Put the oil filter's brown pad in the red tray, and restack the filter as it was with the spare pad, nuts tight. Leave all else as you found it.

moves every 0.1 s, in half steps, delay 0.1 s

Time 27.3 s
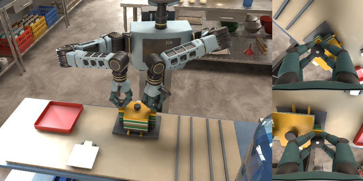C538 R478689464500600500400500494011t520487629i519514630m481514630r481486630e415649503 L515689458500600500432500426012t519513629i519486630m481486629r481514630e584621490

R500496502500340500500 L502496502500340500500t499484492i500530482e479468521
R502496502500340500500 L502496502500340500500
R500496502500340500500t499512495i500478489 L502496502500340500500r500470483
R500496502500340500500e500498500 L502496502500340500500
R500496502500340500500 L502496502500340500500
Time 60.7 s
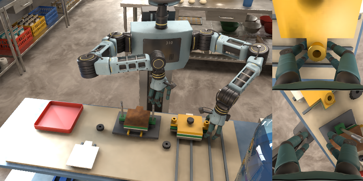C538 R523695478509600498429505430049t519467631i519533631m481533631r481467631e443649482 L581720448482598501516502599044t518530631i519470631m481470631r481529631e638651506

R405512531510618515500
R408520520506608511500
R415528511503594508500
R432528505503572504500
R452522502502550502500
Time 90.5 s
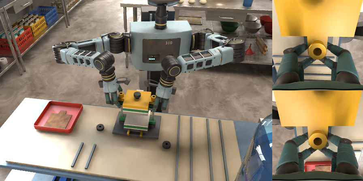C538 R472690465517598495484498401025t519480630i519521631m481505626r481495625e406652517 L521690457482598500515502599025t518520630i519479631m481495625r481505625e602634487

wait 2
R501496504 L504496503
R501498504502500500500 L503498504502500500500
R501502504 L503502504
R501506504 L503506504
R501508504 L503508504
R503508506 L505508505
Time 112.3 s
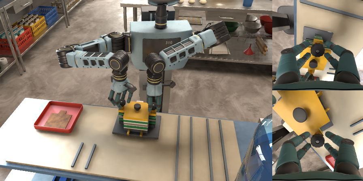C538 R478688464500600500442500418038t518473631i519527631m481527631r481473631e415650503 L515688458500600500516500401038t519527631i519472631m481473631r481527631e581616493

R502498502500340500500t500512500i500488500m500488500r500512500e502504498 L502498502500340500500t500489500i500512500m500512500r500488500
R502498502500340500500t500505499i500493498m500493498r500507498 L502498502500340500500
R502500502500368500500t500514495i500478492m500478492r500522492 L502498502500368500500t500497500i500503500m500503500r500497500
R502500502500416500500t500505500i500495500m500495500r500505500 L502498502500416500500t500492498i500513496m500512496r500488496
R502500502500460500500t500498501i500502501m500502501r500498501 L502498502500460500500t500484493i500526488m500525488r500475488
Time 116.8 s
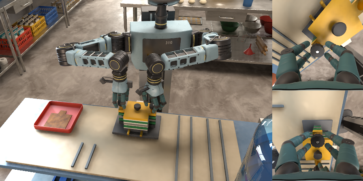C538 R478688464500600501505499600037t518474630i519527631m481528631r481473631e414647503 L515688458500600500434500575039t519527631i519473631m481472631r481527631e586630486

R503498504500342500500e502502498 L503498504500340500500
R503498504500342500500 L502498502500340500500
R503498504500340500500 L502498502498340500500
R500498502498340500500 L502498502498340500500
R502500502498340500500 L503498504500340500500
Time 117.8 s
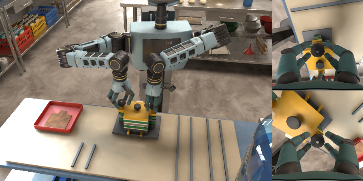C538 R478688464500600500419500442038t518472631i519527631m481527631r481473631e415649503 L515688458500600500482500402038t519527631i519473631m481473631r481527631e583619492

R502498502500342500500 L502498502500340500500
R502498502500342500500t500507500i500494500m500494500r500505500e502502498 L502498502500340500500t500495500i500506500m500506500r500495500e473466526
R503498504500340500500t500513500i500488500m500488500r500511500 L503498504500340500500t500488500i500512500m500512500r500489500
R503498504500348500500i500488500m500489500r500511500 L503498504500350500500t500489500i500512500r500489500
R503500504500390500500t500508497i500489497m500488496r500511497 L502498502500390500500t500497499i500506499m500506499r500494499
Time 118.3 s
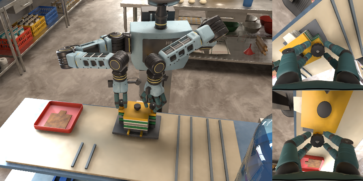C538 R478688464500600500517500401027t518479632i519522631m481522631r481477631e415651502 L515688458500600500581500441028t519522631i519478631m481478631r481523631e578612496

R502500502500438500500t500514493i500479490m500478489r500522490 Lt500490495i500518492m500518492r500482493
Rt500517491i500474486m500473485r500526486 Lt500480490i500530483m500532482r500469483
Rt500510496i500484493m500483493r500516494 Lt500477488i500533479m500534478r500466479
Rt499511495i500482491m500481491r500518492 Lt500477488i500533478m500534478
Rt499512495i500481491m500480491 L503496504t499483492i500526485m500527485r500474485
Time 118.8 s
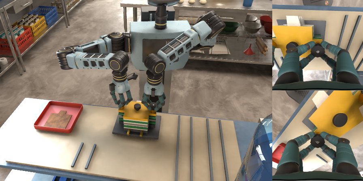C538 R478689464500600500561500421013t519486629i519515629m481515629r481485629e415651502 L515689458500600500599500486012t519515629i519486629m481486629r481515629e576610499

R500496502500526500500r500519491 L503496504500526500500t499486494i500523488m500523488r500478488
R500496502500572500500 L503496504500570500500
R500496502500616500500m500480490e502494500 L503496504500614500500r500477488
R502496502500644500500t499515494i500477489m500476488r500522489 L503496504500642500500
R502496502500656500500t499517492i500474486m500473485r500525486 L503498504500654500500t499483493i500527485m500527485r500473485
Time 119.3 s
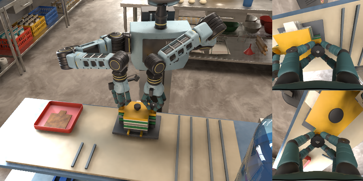C538 R478688464500600500535500406013t519485629i519515629m481515630r481485629e415651502 L515689458500600500590500457012t519515629i519486629m481487629r481515629e577611497

R502496502500660500500t499519491i500472484m500471483r500528484 L502498502500658500500t499481491i500530482m500530482r500469482
R502496502500660500500e498492502 L502498502500660502500t499478488i500533478m500533478r500466478
R502496502500660502500 L502498502500660502500t499479489m500532479r500467479
R502496502500660502500t499518491m500472484 L502498502500660502500i500533479
R502496502500660502500 L502496502498660500500t499480490r500468480e512528484
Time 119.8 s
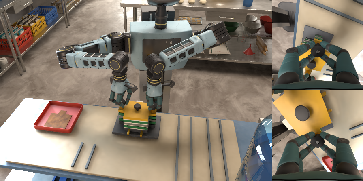C538 R478689464500600500432501426012t519486629i519514629m481514629r481486629e415650503 L515689458500600501503501400012t520514629i519486629m481487629r481514629e582618492

R502496502498660500500 L502496502498660500500
R502496502498660500500e498492502 L500496502498660500500
R502496502498660500500 L500498502500660502500
R502496502500660500500 L500498502500660502500
R502496502500660500500 L500496502500660502500
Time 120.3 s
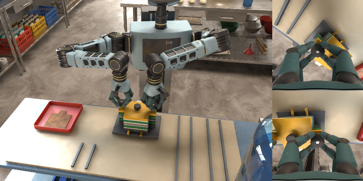C538 R478689464500600500404500529012t519486629i519514629m481514630r481486629e415649503 L515689458501600500411500454012t520514629i519486629m481487629r481514629e585624489

R502496502500660500500e500494500 L500496502500660500500
R502496502500660500500 L500498502500660500500
R502496502500660500500 L500498502500660500500i501532479m501531480r501468480e501520494
R502496502500660500500 L500496502500660502500
R502496502500660500500e502488500 L501496504500660502500
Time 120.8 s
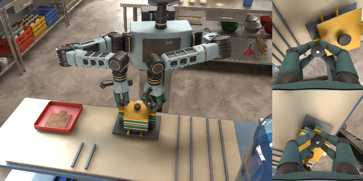C538 R479689464500600500484500599012t519486629i519514629m481514630r481486629e414648503 L515689458501600500420501560012t520514629i519486629m481487629r481514629e586630486

R502496502500660500500 L501498504500660502500
R500496502500660500500 L501498504500660500500
R500496502500660500500 L501498504500660500500
R500496502500660500500 L501498504500660500500
R500496502500634502500t500509496i501485493m501485493r501515493 L501496504500634500500t499490496i501518492m501517492r501483492
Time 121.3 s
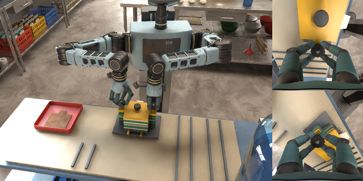C538 R478689464500600500582500557012t519486629i519514629m481514630r481486629e414647504 L515689458500600500519500598012t520514629i519486629m481487629r481514629e587634485

R500496502500590500500t500499500i500499500m500499500r500499500 L501496504500588500500t499500500i500499500m500499500r500499500
R500496502500518500500t500498500i500502500m500502500r500498500 L501498504500518500500t500502500i500498500m500498500r500502500
R502496502500442500500t500496500i500503500m500504500r500496500e502498498 L501498504500442500500t500504500i500497500m500497500r500504500e496488503
R502498502500384500500t499492500i500508500m500509500r500492500 L501498504500386500500t500508500i500492500m500491500r500508500
R502498502500354500500t499489501i500510500m500511500r500490501 L503498504500354500500t499511502i500489501m500489501r500510501
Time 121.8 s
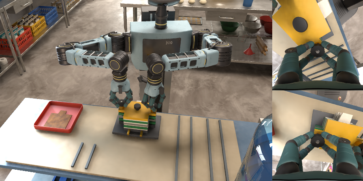C538 R478689464500600500599500512018t519483629i519518630m481517630r481483630e414646504 L515689458500600500563500578018t520517629i519483630m481483630r481517630e587636485

R501500504500344500500t499493501i500509501m500508501r500493501 L503498504500344500500t499507502m500490501r500510501
R503498504500342500500i500504501m500504501r500496501 L502498502500340500500i500495501m500495501r500505501
R503500504500340502500t500499501e502502498 L502498502500340500500m500499500r500501500e493478507
R502498502498340500500 L502498502500340500500
R502498502498340500500 L502498502500340500500
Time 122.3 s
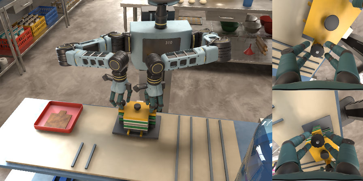C538 R478688464500600500538499592038t518473631i519527631m481527631r481474631e414647503 L515689458500600500463500593038t519527631i519473631m481472631r481528631e586632486

R502498502500340500500 L502498502500340500500
R502498502500340500500 L502500502498340500500
R502500502500340500500 L502500502498342500500e493472511
R500498502500340500500 L503498504500342500500
R501498504500340500500e500500500 L503498504500340500500
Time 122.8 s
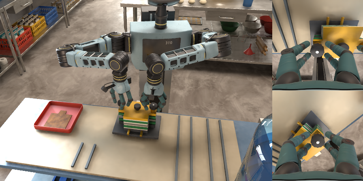C538 R478688464500600500433500574038t518473631i519527631m481527631r481474631e415649503 L515689458500600500400500507038t519527631i519473631m481473631r481527631e585627487

R501498504500340500500 L503498504500340500500
R503498504500342500500 L502498502500340500500
R502498502500342500500 L502498502500340500500
R502500502500340498500 L502498502500340500500e484468516
R502500502500340498500 L502498502500340500500
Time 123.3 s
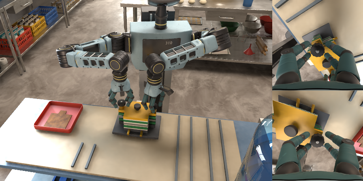C538 R478688464500600500404500472038t518473631i519527631m481527631r481474631e415649503 L515689458500600500451500413038t519527631i519473631m481473631r481527631e584622490

R502498502500340500500 L502498502500340500500
R503498504500340500500 L503498504500342500500
R502498502500340500500e498502500 L502498502500342500500
R502500502500340500500t500512500i500488500m500488500r500511500 L502498502500340500500t500488500i500512500m500511500r500489500
R500498502500340500500 L500498502500340500500
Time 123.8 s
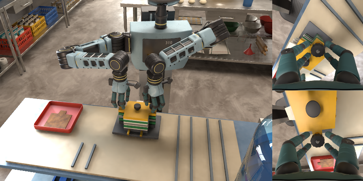C538 R478688464500600500484500401038t518473631i519527631m481527631r481474631e415651502 L515689458500600500557500418038t519527631i519473631m481473631r481527631e580615494

R500498502500368500500t500503500i500497500m500497500r500502500 L502498502500366500500t500495500i500508500m500508500r500492500e473474526
R502498502500416500500t500508497i500488496m500488496r500512496 L502498502500416500500t500494497i500511496m500510497r500490497
R502498502500460500500t500515493i500476489m500477489r500523490 L500498502500460500500t500485493i500522489m500522490r500479490
Rt500524488i500465480m500466480r500534481 Lt500482491i500526486m500526486r500475487
Rt500517493i500473487m500475488r500525488 Lt500486495i500519491m500519491r500480491
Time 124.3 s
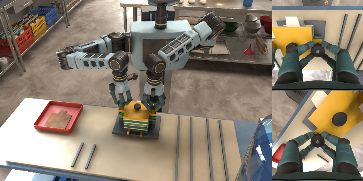C538 R478689464500600500560500420015t519484630i519516630m481515630r481485630e415651502 L515689458500600500599500484014t519516630i519485630m481485630r481516630e576610498

Rt499514494i500477489m500480490r500522489 Lt499485493i500522489m500521489r500478489
R503498504500508500500i500478489m500481491r500522490 L503496504500508500500t499481491i500528484m500527485r500471484
R503498504500548500500t499513495i500478490r500521490 L503496504500548500500t499479489i500531481m500530482r500468481
R503498504500594500500e498492502 L503496504500594500500r500469481
R502498502500632500500 L503496504500632500500t499485493i500524487m500523488r500476487
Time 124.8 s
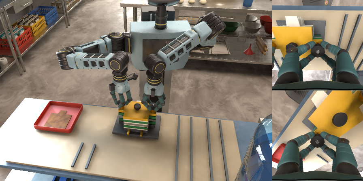C538 R478689464500600500556500417013t519485630i519515630m481514630r481486630e415651502 L515689458500600500598500480012t519514629i519486629m481486629r481515629e576610498

R503498504500650500500 L503496504500650502500t499486494i500522488m500521489r500478488
R503498504500658500500t499516493i500475487m500477489r500525488 L502496502500658502500t499483493i500526486m500525487r500474486
R503498504500660500500t499518492i500472485m500474487r500527486 L502496502500660500500t499481491i500529483m500528484r500471483
R502498502498660500500t499519491i500471484m500473485r500528484e502492500 L502496502498660500500t499480490i500531481m500530482r500469481
R502498502500660502500t499518492i500472484m500473486r500527485 L500496502498660500500i500530481m500529482r500470482
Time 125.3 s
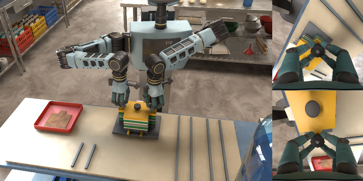C538 R478689464500600500461501408013t519486630i519515630m481514630r481486630e415650503 L515689458500600500536500407012t519514629i519486629m481486629r481515629e581616493

R502498502500660502500i500472485m500474486r500527486 L500496502500660500500i500530482
R502498502500660500500t499517492i500473485r500526486 L500496502500660500500t499481491m500529483
R502498502498660500500i500473486m500475487 L500496502500660500500e508528487
R502498502498660500500 L500496502500660502500
R502498502500660500500e498490502 L500496502500660500500i500529482m500528483r500471483
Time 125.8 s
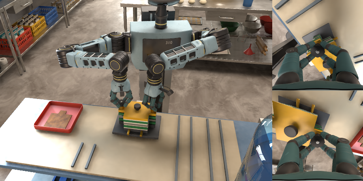C538 R478689464500600500400500495013t519486630i519515630m481514630r481486630e415649503 L515689458500600500431500427012t519514629i519486629m481486629r481514629e584623489

R502498502500660500500 L500496502500660500500
R500498502500660500500t499516493i500474486m500476487r500525487 L500496502500660500500
R500498502500660500500 L500496502500660502500
R500498502500660500500 L500496502500660502500t499482491i500529483r500472483
R500498502500660500500 L501496504500660502500e505520493
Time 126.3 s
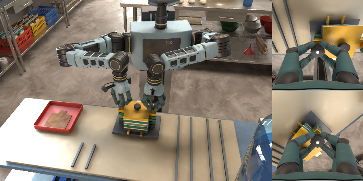C538 R479689464500600500453500588013t519486630i519515630m481514630r481486630e414648503 L515689458501600500405500530012t519514629i519486629m481486629r481514629e586629487

R500498502500660502500 L501498504500660500500
R500498502500660502500e504488497 L501496504500660500500
R500498502500660500500 L501496504500660500500
R500498502500660500500 L501496504500660500500
R500498502500660500500 L501496504500660500500
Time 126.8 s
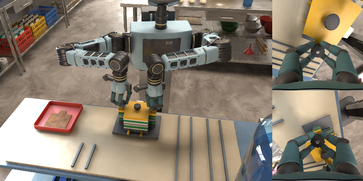C538 R479689464500600500559500581013t519486630i519515630m481514630r481486630e414647503 L515689458500600500486500599012t519514629i519486629m481486629r481514629e587633485

R500498502500652500500t500512495i500480490m500481491r500519491 L501496504500652500500t499487494i501522488m501522488r501478488
R500498502500612500500t500504499i500493498m500493498r500507498 L501496504500612500500t500495498i500508497m500508497r500492497
R501498504500558500500t500499500i500501500m500501500r500499500 L501496504500558500500t500501500i500499500m500499500r500501500
R503498504500480500500t500497500i500503500m500503500r500497500 L501496504500482500500t500503500i500497500m500497500r500503500
R503498504500416500500t500495500i500504500m500504500r500495500e502498498 L501498504500420500500t500505500i500496500m500496500r500504500e499486504
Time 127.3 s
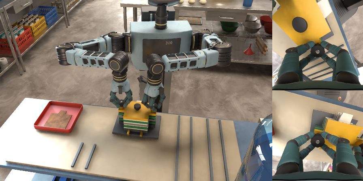C538 R478689464500600500600500503016t519485630i519516631m481516630r481485630e414646504 L515689458500600500570500572015t520515629i519484630m481485630r481516630e587637484

R502498502500372500500t499489500i500510500m500510500r500489500 L503498504500378500500t499510501i500490501m500490501r500509501
R500498502500354500500t499488501i500510500m500512501r500489501 L502498502500360500500t499509501i500489501m500489501r500511501
R502498502500350500500t499494501i500506501m500509501r500493501 L502498502500354500500t499506501i500493501m500492501r500508501
R502500502498348500500i500502500m500503500 L502500502500354500500m500497501r500503501
R502500502498348500500t500501500 L502500502500354502500
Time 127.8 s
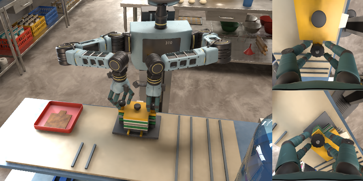C538 R478689464500600500569499572038t518472631i519527631m481527631r481473631e414647503 L515689458501600500503500600036t519526630i519474631m481473631r481527631e586634485

R503498504498346500500m500499500e502502498 L502500502500354500500e497476508
R503498504500348500500 L503498504500354500500
R503498504500348500500 L503498504500354500500
R500500502500348500500 L502498502498354500500
R500498502498346500500 L502498502500354500500
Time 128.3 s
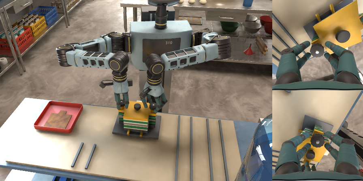C538 R478689464500600500470500595038t518473631i519527631m481527631r481473631e415648503 L515689458500600500416500554037t518527631i519473631m481473631r481527631e586630487

R502498502498346500500e502504498 L502498502500354500500
R503498504500348500500 L502498502500354500500
R503498504500348500500 L502498502500354500500
R502498502500348500500 L503498504500354500500
R502498502500348500500e500500500 L503498504500354500500e488472514
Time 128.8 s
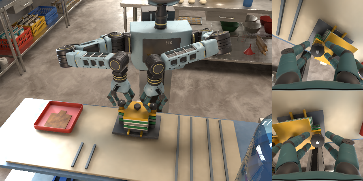C538 R478689464500600500402500519038t518473631i519527631m481527631r481473631e415649503 L515689458500600500410500456037t518527631i519473631m481473631r481527631e585625488

R502500502500348500500 L503498504500354500500
R500500502500348500500 L502498502500354500500
R500498502500346500500 L502498502500354500500
R502498502500346500500 L502498502500354500500
R502498502500348500500t500506500i500495500m500494500r500506500 L500500502500354500500t500495501i500506500m500507500r500494500
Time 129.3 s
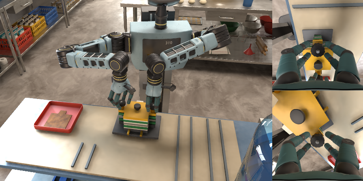C538 R478689464500600500436500423038t518473631i519527631m481527631r481473631e415650503 L515689458500600500491500400037t518527631i519473631m481473631r481527631e583620491

R502498502500348500500t500512500i500489500m500488500r500512500e500502500 L502498502500354500500t500489501i500512500m500513500r500488500e477470521
R503498504500356500500t500511500i500489500m500489500r500512500 L502498502500362500500t500491500i500509500m500509500r500491500
R503500504500394500500t500507498i500489497m500489497r500511497 L502498502500400500500t500492497i500513496m500513496r500486496
Rt500514494i500477490m500477489r500524489 Lt500484493i500524489m500525488r500475488
Rt500515492i500475487m500474486r500526486 Lt500481491i500528485m500530484r500471484
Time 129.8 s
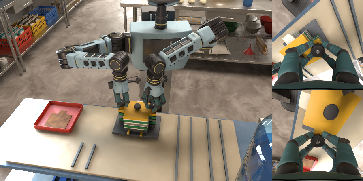C538 R479689464500600500531500405017t519484631i519517631m481517631r481483631e415651502 L515689458500600500577500436018t518517631i519484631m481483631r481517631e579614495

R500498502500494500500t500510495i500482492m500482491r500519491 Lt500481491i500528485m500529484r500472484
Rt500510496i500481492m500482492r500520491 Lr500472484
Rt499511495i500479490m500480490r500522489 L503496504500500500500m500528484
Rt499512495i500477489m500478489r500523488
R502496502500526500500t499514493i500474486m500476487r500526486 L503496504500526500500t499477488i500535477m500535476r500465477
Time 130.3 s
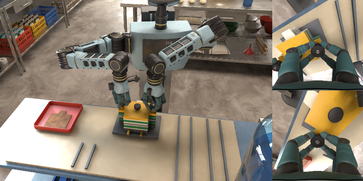C538 R478689464500600500541500409013t519486629i519515630m481514629r481485630e415651503 L515689458500600500582500443013t519515629i519486630m481486630r481514630e579613496

R502496502500574500500t499517492i500470483m500472484r500530483 L503496504500572500500t499476487i500536475m500537474r500463475
R503496504500618500500t499520490i500467479m500468480r500533479 L503496504500616500500i500537475
R503496504500646500500t499522488i500464476m500466477r500537475 L503496504500642500500t499476487
R503496504500654500500e502490500 L502496502500650500500
R503496504500658500500r500535476 L502496502498654500500
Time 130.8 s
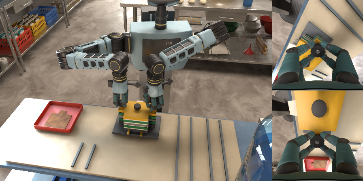C538 R478689464500600500479500402010t520487628i519514629m481512629r481486629e415651502 L515689458500600500534500406012t520514629i519486630m481487630r481514630e581617493

R503496504500658500500 L502496502498654502500
R503496504500658500500 L502496502500656502500
R502496502500658500500 L502496502500654500500e508528485
R502496502500658500500 L502496502500654500500
R502496502500658500500 L502496502498654500500
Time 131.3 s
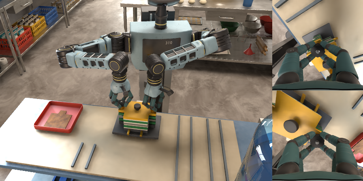C538 R478689464500600500403500475010t520487628i519514629m481512629r481487629e414650503 L515689459500600501433501426012t520514629i519486630m481487630r481514630e584623489

R504496501500658502500e502492498 L500496502500656502500
R502496502500658502500 L500496502500656502500
R502496500500658502500 L500496502500656502500
R502496500498660500500 L500496502500656500500
R502496500498660500500 L500496502500654500500e501520494
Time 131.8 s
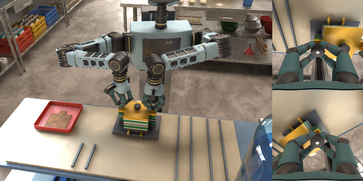C538 R478689464500600501434500575010t520487628i519514629m481512629r481487629e414649503 L515689458500600500403500525012t520514629i519486630m481487630r481514630e586629487

R502496500498656500500e502488500 L500496502500652500500
R500496500500650500500 L500496502500646502500t498477488i501537474m501536475r501463475
R500496500500638500500 L500496502500636502500
R500496500500626500500i501465475m501467477r501535476 L501496504500624502500
R500496500500610500500i501465475m501467477r501535476 L501496504500608500500
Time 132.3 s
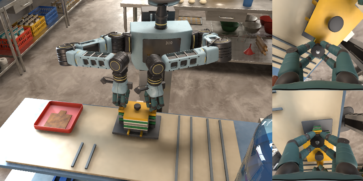C538 R479689464500600500532500595010t520487628i519514629m481512629r481487629e414647504 L515689458500600500471500596012t520514629i519486630m481487630r481514630e587633485

R500494502500592500500i501465475m501467477r501534476 L501496504500592500500i501537474m501536475r501463475
R500494502500574500500t498520489i501465475m501467477r501534476 L501496504500574500500i501537474m501536475r501463475
R500494502500558502500i501465475m501467477r501534476 L501496504500556500500i501537474m501536475r501463474
R500494502500540502500i501465475m502467477r502534476 L501496504500538500500i501537474m501536475r501463474
Ri502465475m502467477r502534476 Li501537474m501535475r501463474
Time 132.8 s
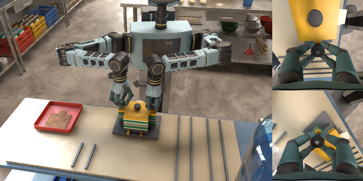C538 R479690464500600500579499562010t520487628i519514629m481512629r481487629e414647504 L515689458500600500527500596012t520514629i519486630m481488630r481514630e587636485

Ri502465475m502467477r502534476 Li501537474m501535475r501463474
Ri502465475m502467477r502534476 Li501537474m501535475r501463474
Ri502465475m502467477r502534476 Li501537474m501535475r501463474
Ri502465475m502467477r502534476 Li502537474m502535475r502463474
Rt499516493i502472483m502474485r502527484 Lt499482492i501530482m501528483r501470483
R500494502498498500500t499506498i501490496m501491496r501510496 L501496504500500500500t499494498i501511496m501510496r501489496
R500496502498490500500t500499500i500501500m500501500r500499500 L501496504500490500500t500501500i500499500m500499500r500501500
R500496502500450500500t500497500i500503500m500503500r500497500 L501498504500450500500t500503500i500497500m500497500r500503500e496488503
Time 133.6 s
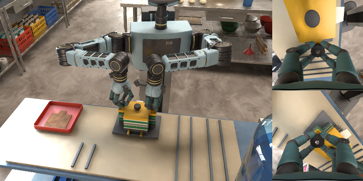C538 R479689464500600500582500557011t520487629i519514629m481512629r481486629e414647503 L515689458500600500533500595013t520514629i519486630m481487630r481515630e587636485

R500496502500408500500t500495500i500504500m500504500r500496500 L501498504500406500500t500504500i500496500m500496500r500504500
R500496502500372500500t499489501i500509500m500512500r500490500 L501498504500372500500t499510500i500490500m500489500r500510500
R501498504500358500500t499487502i500510501m500513501r500489501 L501498504500356500500t499511501i500488500m500488500r500512500
R501498504500352500500t498493502i500507501r500492501e502504498 L502498502500350500500t499507501i500491500r500509500
R503500504500352500500t499504501i500495501m500496501r500505501 L504500501500348500500t499495501i500505501m500506501r500495501
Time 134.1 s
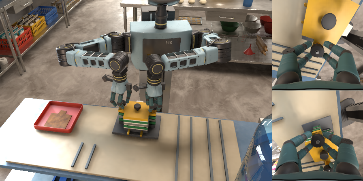C538 R478689464500600500535500594033t520475630i519524630m481524630r481477630e414648503 L514689459500600500473500596033t519525630i519476630m481476631r481524630e586633485

R502498502500352500500t499511501i500489501m500490501r500511501 L504498501498350500500t500489501i500511501m500511501r500489501e495476509
R502498502498360500500t500512500i500488500m500489500r500511500 L502498502498358500500t500489500m500512500r500489500
R502498502498400500500t500503499i500495499m500496499r500504499 L502498502500398500500t500497499i500504499m500505499r500495499
Rt500512495i500482492m500482493r500518492 L502498502500446500500t500488495i500519492m500519492r500481492
R500498502500484500500t500520490i500468482m500470484r500532482 L502498502500484500500t500479489i500533482m500533481r500468482
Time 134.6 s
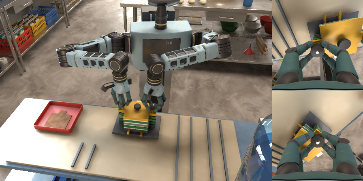C538 R478689464500600500442500582018t519484631i519518632m481518631r481482631e415649503 L515689458500600500404500529019t519517631i519482631m481482631r481517631e586629487

R500498502500508500500t500526485i500460473m500461474r500540473 L503498504500510500500t500473485i500539474m500540472r500462474
R500496502500544500500e502490500 L501496504500552500500i500537475m500539473r500463475
R502496502500584500500 L501496504500600500500t499476487m500538474
R502496502500614500500t498521488 L500496502500634500500
R502496502498628500500 L500496502500652502500m500536475
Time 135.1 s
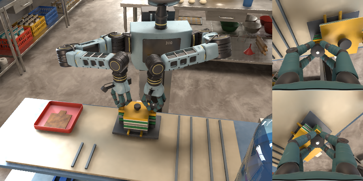C538 R478689464500600500451500587007t521490628i519513630m481513629r481487630e414648503 L515689458501600500410500543010t520512629i519486630m481487630r481514630e586630487

R502496502498632500500 L500496502500658502500
R502496502500632502500 L501496504500660502500e501518494
R502496502500628500500 L501496504500656502500
R502496502500622500500 L501496504500648500500
R500496502498610500500 L499496506500636500500m500532477
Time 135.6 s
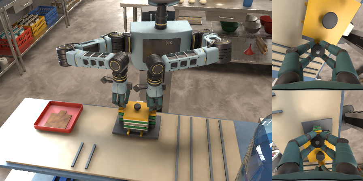C538 R479689464500600500537499593007t521490628i519513630m481513629r481487630e414648503 L515690458500600500493500600010t521512628i519485630m481490629r481512629e587634485

R500496502500600502500e502492498 L499496506500622500500t495480489i501537475m501529480r501467477
R500496502500584502500 L499496506500604500500t495481490i501536477m501527482r501468479
R500496502500572500500 L499496508500588500500t496482490i500534478m500528480r500469480
R500496502500556500500t497520489i500464475m500465476r500536475 L499496506500568500500i500533479m500527481r500470480
R500496502500546500500 L499494508500554500500t495487493i500532482m500523484r500471483
